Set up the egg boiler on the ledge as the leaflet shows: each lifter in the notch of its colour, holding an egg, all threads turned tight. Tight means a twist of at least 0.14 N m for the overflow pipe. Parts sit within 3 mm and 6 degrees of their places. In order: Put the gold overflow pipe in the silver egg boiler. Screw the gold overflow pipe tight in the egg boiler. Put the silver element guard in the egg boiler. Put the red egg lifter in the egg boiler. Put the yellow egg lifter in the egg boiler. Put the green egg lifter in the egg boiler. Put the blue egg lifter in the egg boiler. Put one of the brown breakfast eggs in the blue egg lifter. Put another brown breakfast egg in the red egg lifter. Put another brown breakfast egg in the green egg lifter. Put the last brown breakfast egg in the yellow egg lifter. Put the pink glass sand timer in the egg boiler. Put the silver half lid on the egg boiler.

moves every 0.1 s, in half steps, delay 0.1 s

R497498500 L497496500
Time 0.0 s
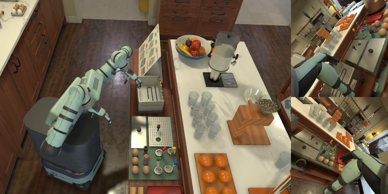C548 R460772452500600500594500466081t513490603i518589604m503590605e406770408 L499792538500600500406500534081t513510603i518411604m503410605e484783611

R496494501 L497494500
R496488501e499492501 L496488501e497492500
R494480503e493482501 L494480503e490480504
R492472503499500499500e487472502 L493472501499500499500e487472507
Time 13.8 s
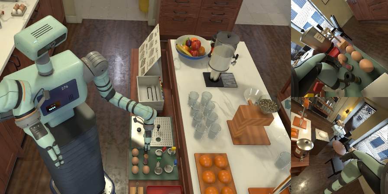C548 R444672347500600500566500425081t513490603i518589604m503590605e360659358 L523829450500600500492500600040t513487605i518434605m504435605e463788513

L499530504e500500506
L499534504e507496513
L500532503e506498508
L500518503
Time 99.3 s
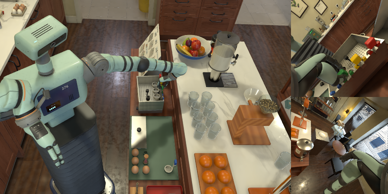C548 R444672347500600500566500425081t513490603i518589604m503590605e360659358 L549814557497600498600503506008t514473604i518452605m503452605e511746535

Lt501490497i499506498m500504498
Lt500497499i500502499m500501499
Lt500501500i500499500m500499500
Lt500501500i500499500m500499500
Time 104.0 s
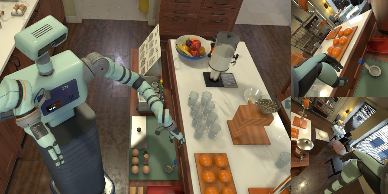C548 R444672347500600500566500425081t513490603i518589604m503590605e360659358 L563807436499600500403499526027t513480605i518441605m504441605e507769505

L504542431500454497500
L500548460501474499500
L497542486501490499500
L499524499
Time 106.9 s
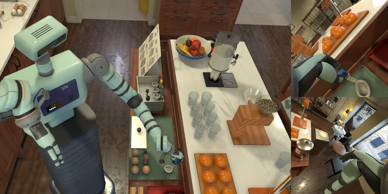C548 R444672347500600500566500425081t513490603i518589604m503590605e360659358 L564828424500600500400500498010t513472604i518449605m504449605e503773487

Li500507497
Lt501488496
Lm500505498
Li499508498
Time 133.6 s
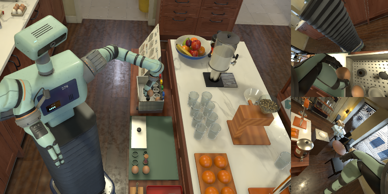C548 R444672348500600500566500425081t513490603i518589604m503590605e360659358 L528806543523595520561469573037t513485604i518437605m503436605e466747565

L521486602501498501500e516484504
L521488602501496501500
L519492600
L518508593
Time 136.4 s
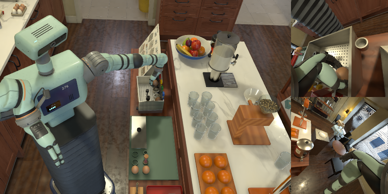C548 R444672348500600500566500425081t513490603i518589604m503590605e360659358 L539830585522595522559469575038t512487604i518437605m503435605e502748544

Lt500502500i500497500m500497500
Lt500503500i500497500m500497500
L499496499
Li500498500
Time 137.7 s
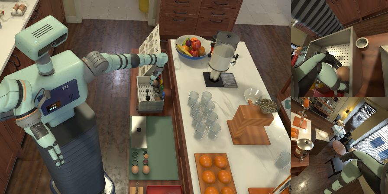C548 R444672347500600500566500425081t513490603i518589604m503590605e360659358 L539827585521595522559469574047t513490604i518431605m503431605e493751549

L494438500e451494536
L496412499
L499396499
L499392499
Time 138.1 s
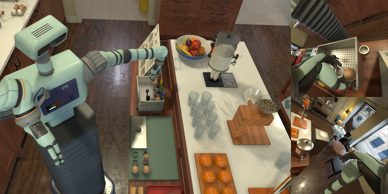C548 R443672348500600500566500425081t513490603i518589604m503590605e360659358 L539810585522595523559469574047t513490604i518431605m503431605e483748558

L499408499
L499434499
L499462499
L499484499
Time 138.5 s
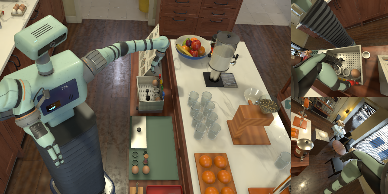C548 R443672348500600500566500425081t513490603i518589604m503590605e360659358 L539796585522595522559469574047t513490604i518431605m503431605e479740563

hold
hold
L493500473t500501500i500499500m500499500
L488504444499502499500i500498500m500498500
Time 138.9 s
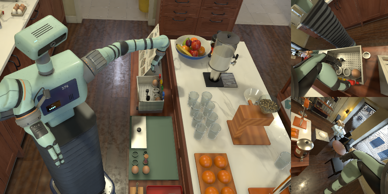C548 R444672348500600500566500425081t513490603i518589604m503590605e360659358 L538796583522595522559469574047t513491604i518431605m503431605e478741564

L481510420496504499500
L478512403494504497500t500501500
L478512394494502497500
L476514393493504499500
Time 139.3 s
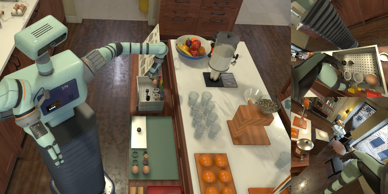C548 R443672348500600500566500425081t513490603i518589604m503590605e360659358 L534799563524595520560469574049t513491604i518429605m503429605e469745565

L478514391493504499500e479530490
L479514393493504499500e484532487
L478514394493504499500e490530487
L476514393493504499500e494532483
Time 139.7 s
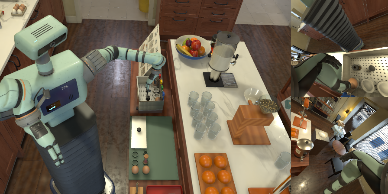C548 R444672348500600500566500425081t513490603i518589604m503590605e360659358 L530802540526595516562471573050t513492604i518429605m503429605e465751563

L478512391493504499500
L476512393493504499500
L476514393493502499500
L478514391493502499500e511538469
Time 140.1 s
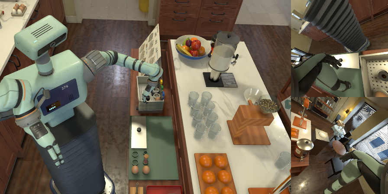C548 R444672348500600500566500425081t513490603i518589604m503590605e360659358 L525806516528595512564473572050t513492604i518429605m503429605e466758558

L478512391493504499500e514542463
L476512393493504499500e517540460
L478514394493504499500e518540459
L478512394493504499500e521540453
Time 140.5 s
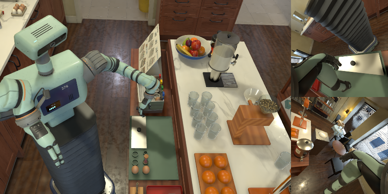C548 R444672347500600500566500425081t513490603i518589604m503590605e360659358 L521810492529595507565475572050t513492604i518429605m503429605e470766550

L476512396493504499500e521542447
L476512396494504497500e519542443
L478512397494502497500e518540436
L478512397493502499500e515538433
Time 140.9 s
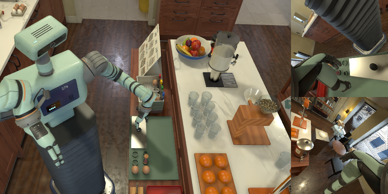C548 R444672347500600500566500425081t513490603i518589604m503590605e360659358 L516813469530595503567477571050t513492604i518429605m503429605e475776537

L476512396493504499500e512536428
L476512396494504497500e511534424
L478512397494504497500e508530421
L478512397493504499500e504526419
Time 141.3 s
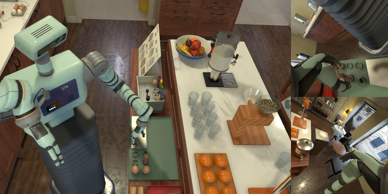C548 R444672347500600500566500425081t513490603i518589604m503590605e360659358 L511817445532595498568478570050t513492604i518429605m503429605e478783520

L477512398e501522419
L478518403496502499500e496518421
L482538421494502497500e487514436
L487556445496502499500e480510455
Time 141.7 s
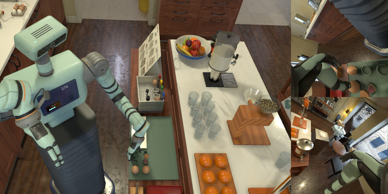C548 R444672347500600500566500425081t513490603i518589604m503590605e360659358 L507823424532595495569480569050t513492604i518429605m503429605e477787503

L491556472e480508475
L496546493
L499526504
L500506506499500499500
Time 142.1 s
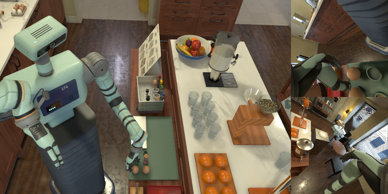C548 R443672347500600500566500425081t513490603i518589604m503590605e360659358 L506833420532594494570480569050t513492604i518429605m503429605e474788499

L500498503
hold
L499500501
L501512504
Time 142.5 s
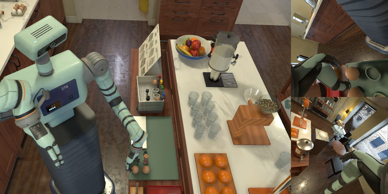C548 R444672347500600500566500425081t513490603i518589604m503590605e360659358 L506833420533594494570480569050t513492604i518429605m503429605e474788499

L501526507
L501534507
L500536503
L499534501
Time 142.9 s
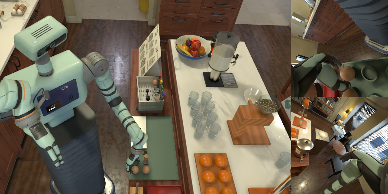C548 R443672347500600500566500425081t513490603i518589604m503590605e360659358 L507841421533594494570480569050t513492604i518429605m503429605e473788499

L499526501
L499512501
L499502501
hold
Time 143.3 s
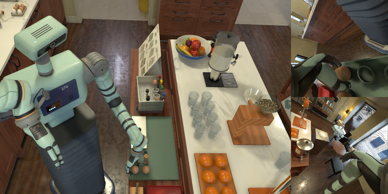C548 R443672347500600500566500425081t513490603i518589604m503590605e360659358 L507845421533594494570480569050t513492604i518429605m503429605e473788499

Lt500497500i500503500m500503500
Lt500494500i500506500m500505500
Lm500505500
Lt500495500i500505500m500505500
Lt500496500i500502500m500505500
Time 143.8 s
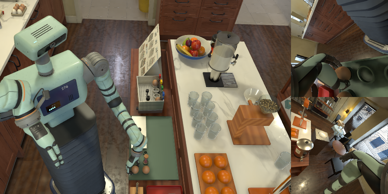C548 R443672347500600500566500425081t513490603i518589604m503590605e360659358 L506845421533594494570480569040t513487604i518434605m503434605e473788499

Lt500501500i499500500m501500500
Lt500497500i500503500m500501500
Lt500492499i500505499m500502499
Lt500489498i500507499m500503499
Lm500504499
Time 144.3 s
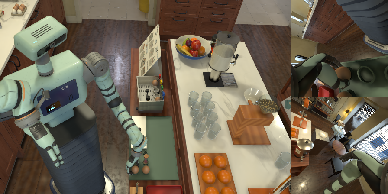C548 R443672347500600500566500425081t513490603i518589604m503590605e360659358 L506845421533594494570480569037t513485604i518436605m503435605e473788499

Lt500490498i500508499m500505499
hold
hold
L500470503t501490499e497500503
L500442506e500500508
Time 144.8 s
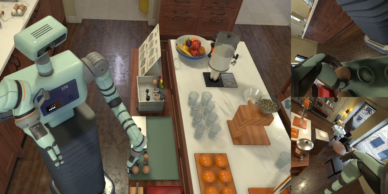C548 R443672347500600500566500425081t513490603i518589604m503590605e360659358 L506844421533594494570480569036t513485604i518436605m503435605e473788499

L504428524e507496524
L509424545499498501500e512492542
L516440572e508490561
L522462595501496501500e503486574
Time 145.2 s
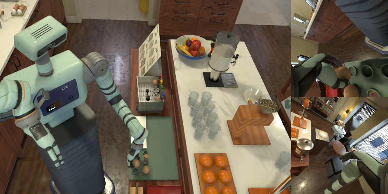C548 R443672347500600500566500425081t513490603i518589604m503590605e360659358 L508828428533594493569481570036t513485605i518437605m503436605e474787508

L525472603501496501500e498482579
L525476606501496501500
L525478606500496500500
L525478606500496500500e489468576
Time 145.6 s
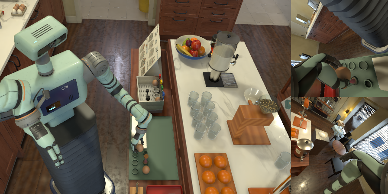C548 R444672347500600500566500425081t513490603i518589604m503590605e360659358 L513823450532594494567481572036t513485605i518437605m503436605e473782526

L524476604501496501500e486466571
L524478604501496501500e486464565
L525478603500496500500e486462562
L524476604500496500500e485460558
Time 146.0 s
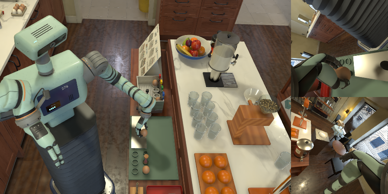C548 R444672347500600500566500425081t513490603i518589604m503590605e360659358 L519818473532595495565482574036t513485605i518437605m503436605e470774541

L524476604501496501500e485460552
L524478604503496500500e485460547
L525478603503496500500e486462543
L523476602501496501500e489462537
